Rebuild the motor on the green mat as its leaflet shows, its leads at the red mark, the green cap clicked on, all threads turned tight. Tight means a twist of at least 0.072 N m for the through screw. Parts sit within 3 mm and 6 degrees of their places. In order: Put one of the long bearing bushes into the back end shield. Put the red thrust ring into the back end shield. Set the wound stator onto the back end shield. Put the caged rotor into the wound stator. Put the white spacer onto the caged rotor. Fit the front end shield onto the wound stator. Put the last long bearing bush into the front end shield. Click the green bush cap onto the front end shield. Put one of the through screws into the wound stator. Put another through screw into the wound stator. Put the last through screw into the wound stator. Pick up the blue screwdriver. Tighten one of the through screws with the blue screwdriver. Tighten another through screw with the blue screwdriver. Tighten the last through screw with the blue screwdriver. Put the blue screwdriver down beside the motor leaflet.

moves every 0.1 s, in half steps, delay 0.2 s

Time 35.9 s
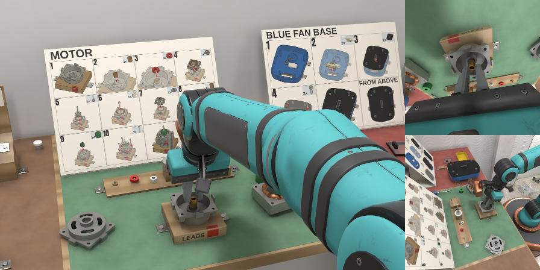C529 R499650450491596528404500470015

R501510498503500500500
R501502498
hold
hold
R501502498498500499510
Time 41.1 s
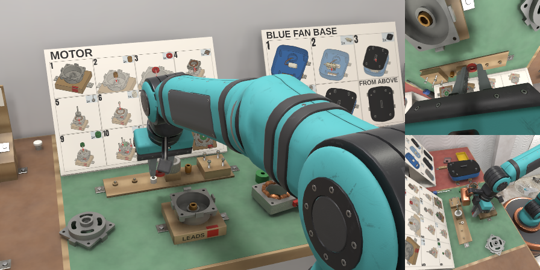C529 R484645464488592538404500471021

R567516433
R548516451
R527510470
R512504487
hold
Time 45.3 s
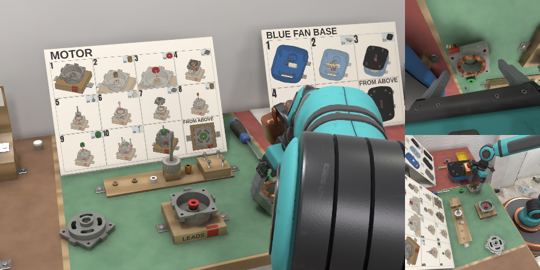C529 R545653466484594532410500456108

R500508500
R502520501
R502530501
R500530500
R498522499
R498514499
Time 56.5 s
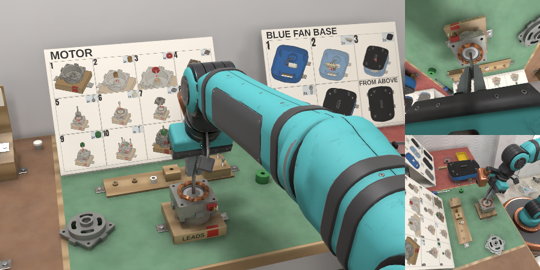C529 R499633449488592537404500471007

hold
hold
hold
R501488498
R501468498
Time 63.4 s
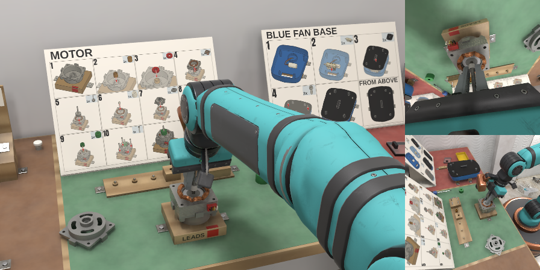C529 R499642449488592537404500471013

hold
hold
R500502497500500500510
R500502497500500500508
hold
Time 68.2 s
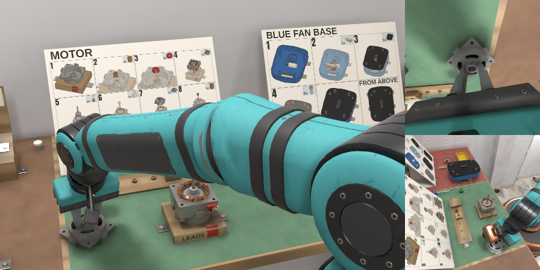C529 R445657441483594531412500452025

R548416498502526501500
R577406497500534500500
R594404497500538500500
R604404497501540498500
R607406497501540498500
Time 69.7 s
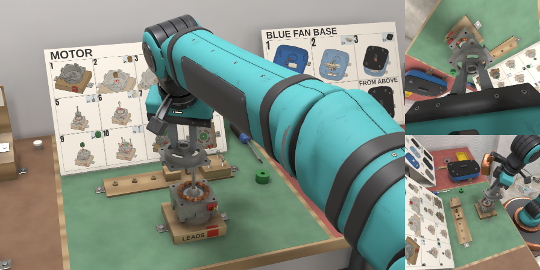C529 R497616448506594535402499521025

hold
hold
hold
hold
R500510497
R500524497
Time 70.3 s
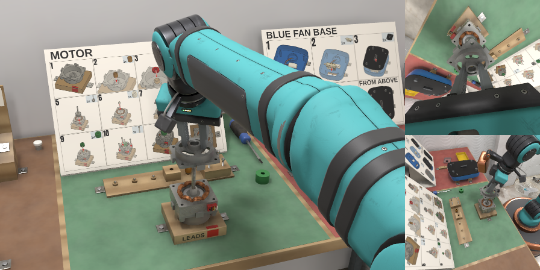C529 R500617450508593535403500523025

R501534496
R501534496
R501540496
R501548498
R500560500
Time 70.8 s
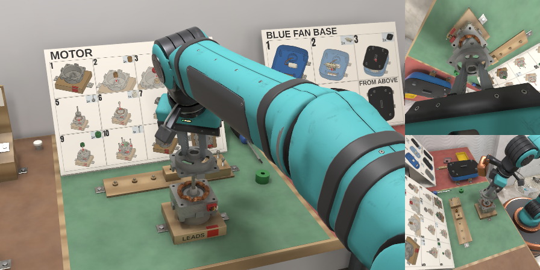C529 R499623449508593535403500523025

R500564500
R501556498
R501546498
R502534497
R501528498
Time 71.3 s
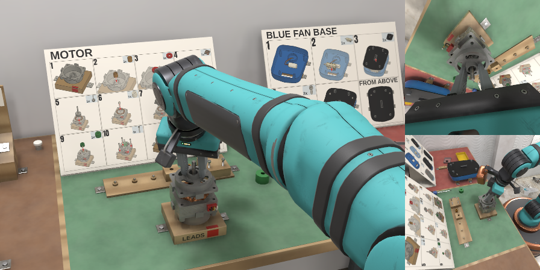C529 R499635449508593535403500523025

hold
R501508498
hold
hold
R501500498500500500511
hold
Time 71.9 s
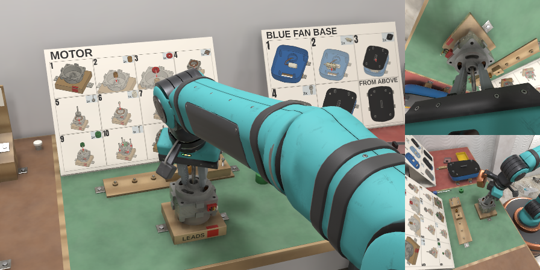C529 R500639450508593535403500523025

hold
hold
R501488498
R501468498
R500442500
R500424497
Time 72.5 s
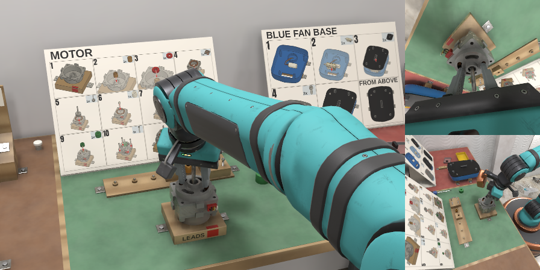C529 R500638450508593535403500523036

R500420507
R499432519
R498464546501500498487
R494512575
R493552597503498500500
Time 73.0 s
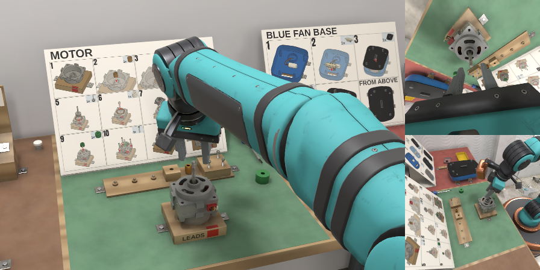C529 R499624452508593535403500523031

R491576610503498500500
R493580611
R493582611503500500500
R493580611504500501500
R491580610506500499500
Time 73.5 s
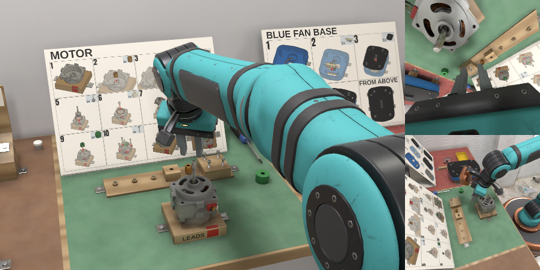C529 R498637474508593536403500522023

R493570597
R495556578
R496536549
R498516526
hold
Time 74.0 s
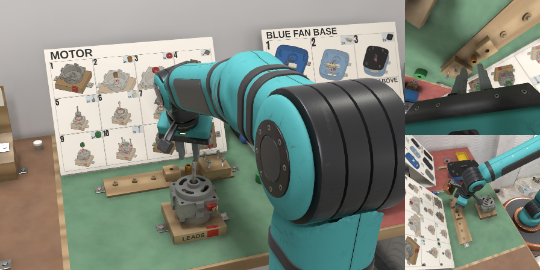C529 R496652493509592537403500522023

hold
hold
R500514500
R500528500
R500534500
R500526500
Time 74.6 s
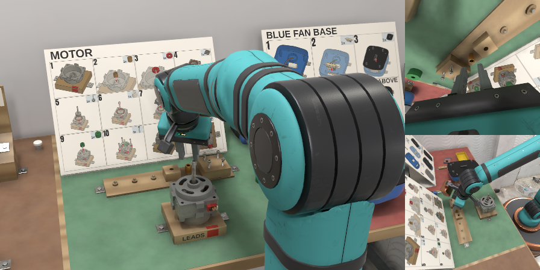C529 R496653494509592538403500522023

hold
hold
hold
R500498497500500500477
hold
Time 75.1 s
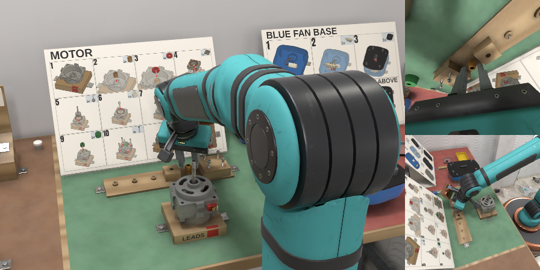C529 R496658494509592538403500522023

hold
hold
R500496500
R500482500
R500464497502496501500
R501438486502490501500
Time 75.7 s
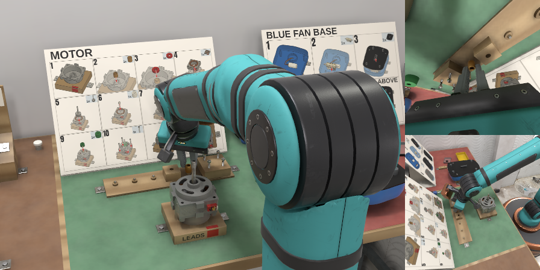C529 R496657494509592538403500522015

R501420468500482500500
R503408442500474500500
R506406418500468500500
R506404400500466500500
R508404392500464500500
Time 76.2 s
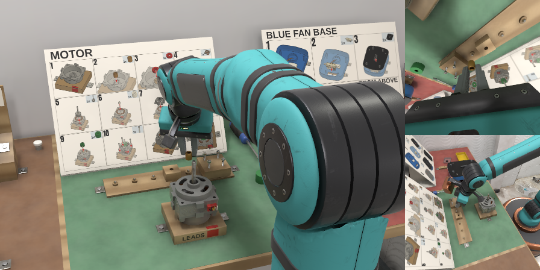C529 R496643487504592539400500510015

R506408390500464500500
R506412388500464500500
R508424382500466500500
R508440382499466502500
R507462396499472502500
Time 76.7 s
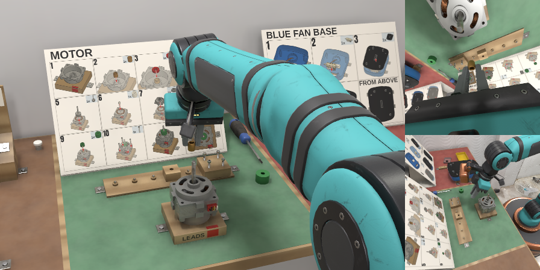C529 R498625465494592539401500484015

R506480420497478500500
R503492452
R502498477
hold
hold
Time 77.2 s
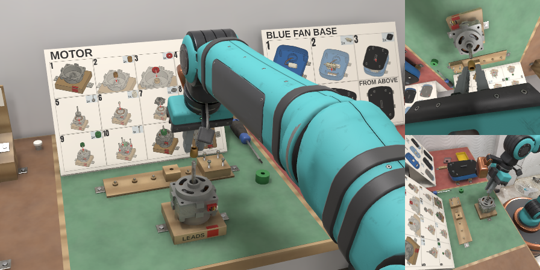C529 R499620450488592537404500471015

hold
R501508496
R502518494
R501530496
R501536498
R500546500
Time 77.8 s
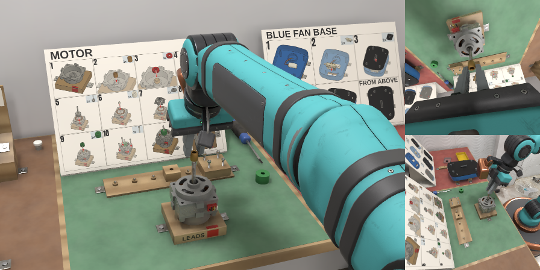C529 R499623449488592537404500471015

R502554501
R502552501
R500544500
R500534500
R500526497
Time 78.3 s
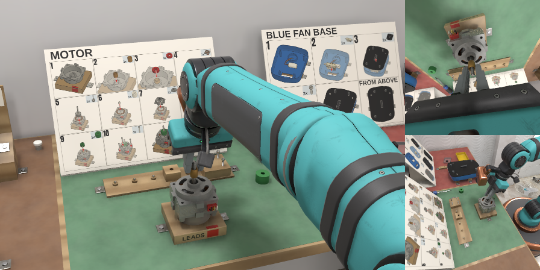C529 R499633450488592537404500471015

R501518498
hold
R501500498
hold
hold
R501500498501500498510
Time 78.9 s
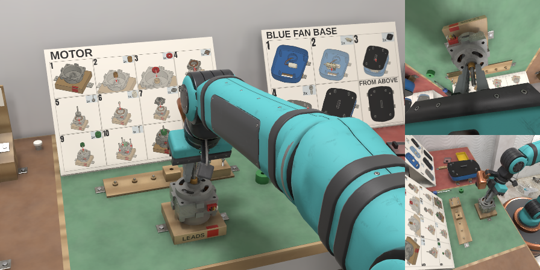C529 R499636450488592537404500471015

R501500498500500500508
hold
hold
R501486498
R501466498
R501444498
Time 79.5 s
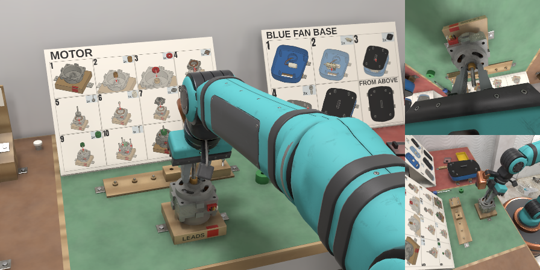C529 R499637450488592537404500471023

R501428498
R502424507
R509424522500502500500
R516438542500504500525
R523460559500506500500
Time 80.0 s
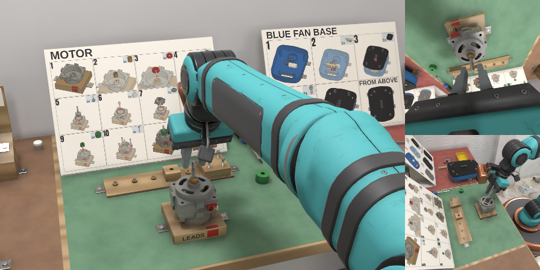C529 R499625450488592537404500471023

R537488574500508500500
R553516586500508500500
R570542587501508498500
R580564576501508498500
R586580566501510498500
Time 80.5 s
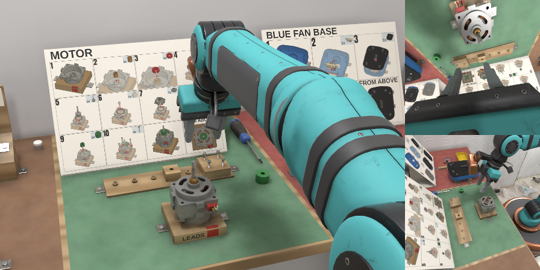C529 R506620464490592537403499475048

R589588558500510500500
R589592558500510500500
R587592557500510500500
R586592556501510498500
R585590553501510498500
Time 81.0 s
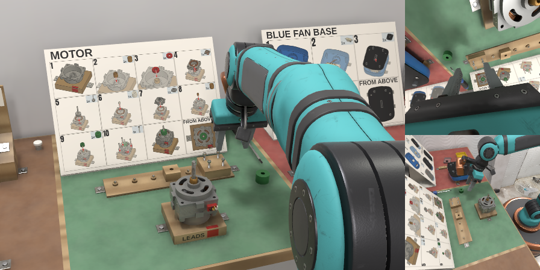C529 R523637478492592537402499481048

R576578546501508498500
R560564537
R539540524501504498500
R522520511
hold
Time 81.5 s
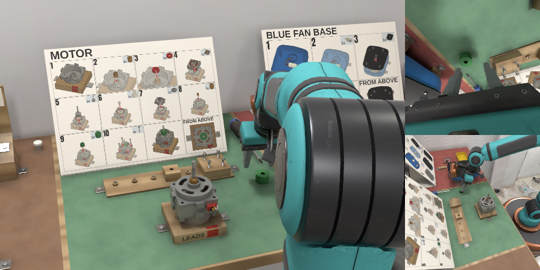C529 R538654488494592538401499486048

hold
hold
R498508499
R497520500
R497530500
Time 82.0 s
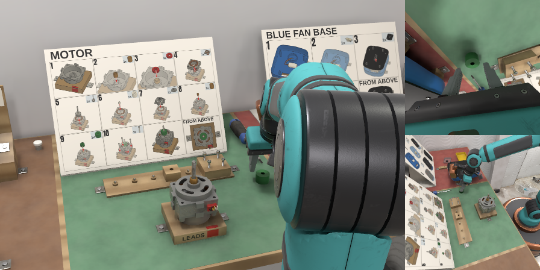C529 R540656489495592538401500487048

R498532499
R500524497
R500514497
hold
R498500499
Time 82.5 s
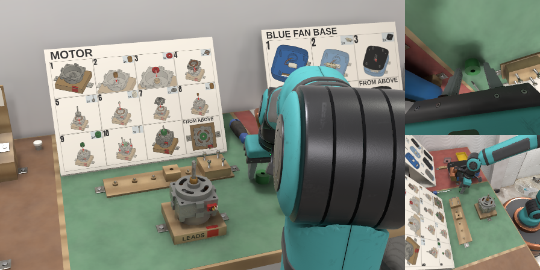C529 R540662489495592538401500487048

R498498499500500500460
R500498497500500500460
R500498497500500500462
hold
R500494497
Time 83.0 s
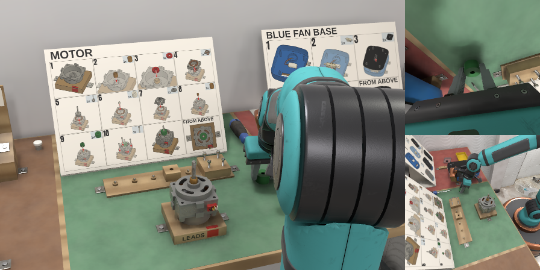C529 R540662489495592538401500487032

R498478496
R493456492
R478432476
R459416458
R442410440
R432410430
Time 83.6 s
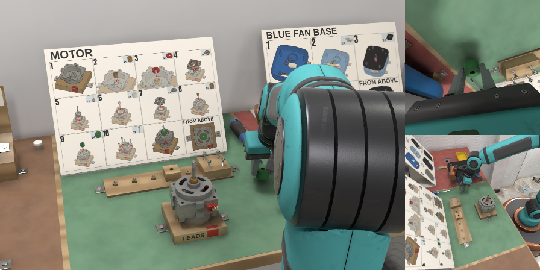C529 R538655488495592538401500487032

R426412426
R424414424
R424414424
R424416424
R422420420
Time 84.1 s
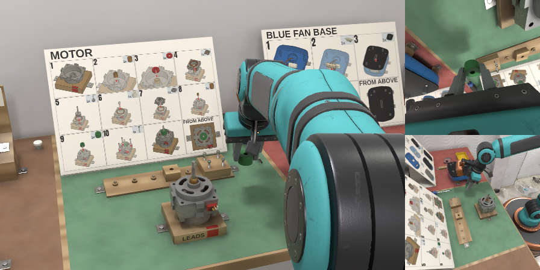C529 R524638474496592538401501487032

R419428418
R417442414499500502500
R417460417
R431478429
R447490446
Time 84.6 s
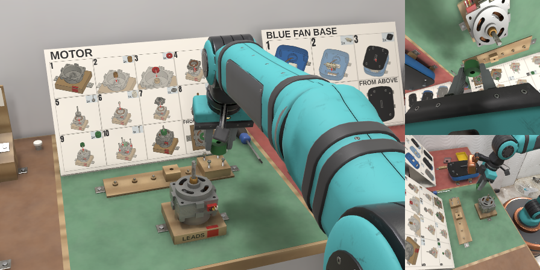C529 R508623458496592538401501488032

R469496467
hold
hold
hold
hold
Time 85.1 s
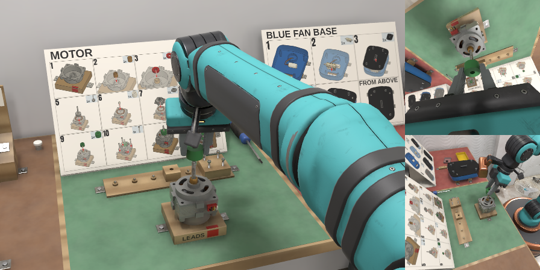C529 R499621449495592538401500488032

R500514500
R500528500
R501540498
R501540498
R500544497
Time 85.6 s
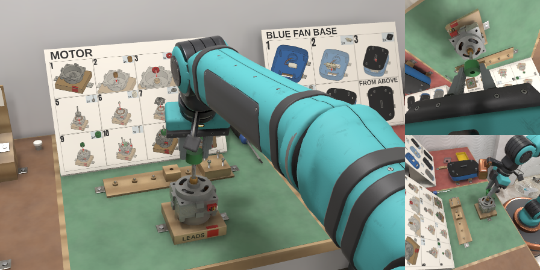C529 R499625449495592538401500487032

R500546497
R500546497
R501542498
R501534498500500500500
R501530498
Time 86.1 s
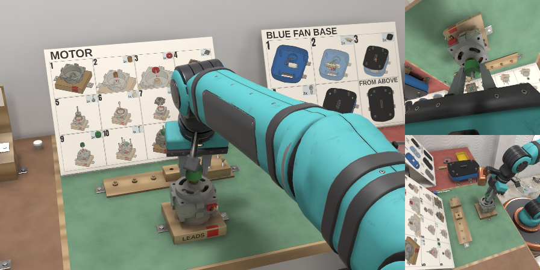C529 R499634449495592538401500487032

R501524498
R501520498
hold
hold
R501510498
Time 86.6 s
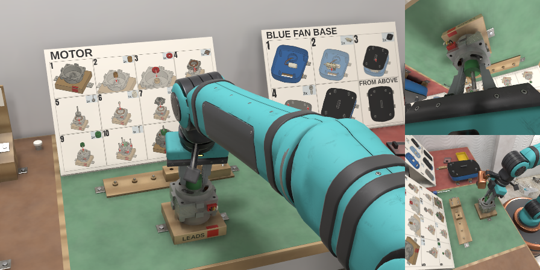C529 R499638449495592539401500488032

R501504498
R501498498
R501492498
hold
hold
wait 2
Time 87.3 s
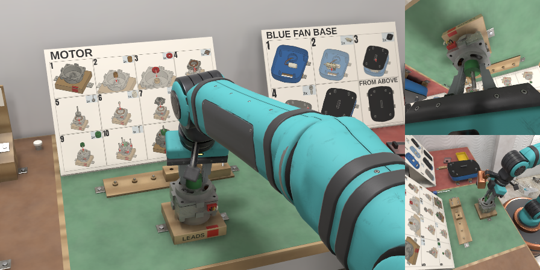C529 R499637449495593537401500487031

hold
R500500497
R500504497500500500510
hold
R501502498
hold
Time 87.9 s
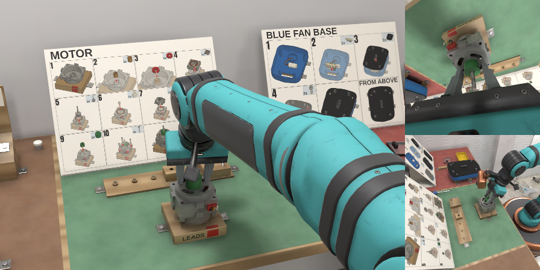C529 R499638449495593538401500487041

R501496498
R501480498
R501460498
R501436498
R500424500500498500500
R501426508498492499500
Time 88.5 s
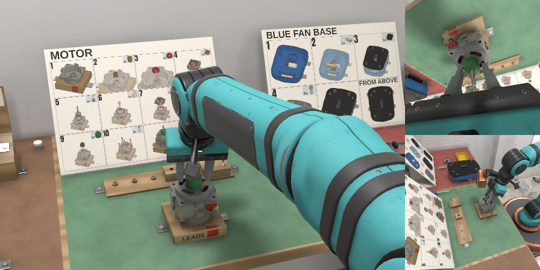C529 R499633449495593538401500487041

R502438524496486499476
R505474554494476498500
R508512580493468500500
R510544602492460497500
R511556610492458497500
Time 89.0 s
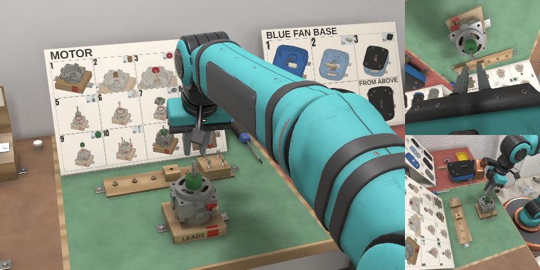C529 R500624456492594534403500476017

R513560611492458497500
R514558609492458497500
R514558609492458497500
R514558609492458494500
R513558607494458495500
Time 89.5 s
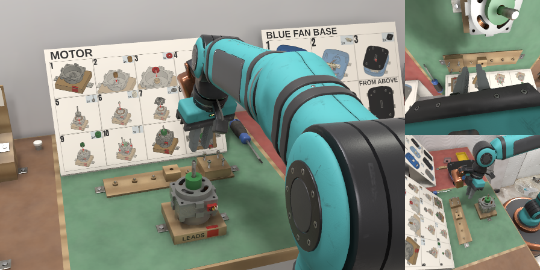C529 R502636479485596525414500448017

R514554599495462494500
R510542582496468495500
R507530558498478496500
R504516532498486499500
hold
